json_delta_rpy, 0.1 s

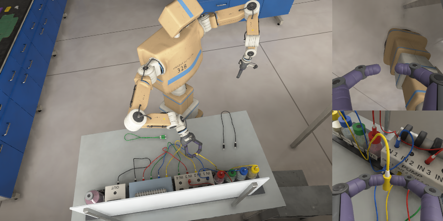R 454 -395 167, 74 -20 -64, -21 -97 6, 6, tips 0 -13 128, 0 10 129. L 337 294 172, -13 -3 -99, 24 -97 0, 21, tips 0 19 130, 0 -19 131. Base. Camera 679 -787 1312, -41 38 -83, 77 64 -9

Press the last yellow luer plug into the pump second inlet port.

{"right": {"position": {"x": 7.9, "y": -12.7, "z": 5.1}, "rotation": {"roll": -0.4, "pitch": -4.8, "yaw": -5.8}, "grip": 0.00}}
